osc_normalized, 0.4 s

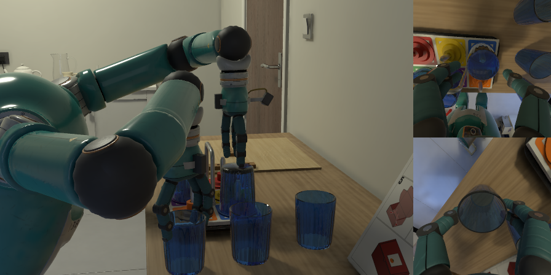R 356 -237 87, -1 0 -100, 70 71 0, 70, tips 0 -44 146, 12 43 147, -12 43 147. L 485 -44 156, 2 -5 -100, 2 -100 5, 75, tips 0 47 145, 12 -46 147, -12 -45 147. Base. Camera 296 -1071 436, 12 97 -22, 99 -12 -1

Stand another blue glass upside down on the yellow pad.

[0.014, 0.028, 0.125, 0.055, 0.002, 0.000, 0.15, 0.000, 0.043, -0.013, 0.000, -0.032, -0.006, 0.000, -0.036, -0.006, -0.029, 0.134, 0.188, -0.415, -0.005, 0.001, -0.28, 0.000, 0.010, 0.000, 0.000, -0.011, 0.000, 0.000, -0.008, 0.000, 0.000, 0.000, 0.000]
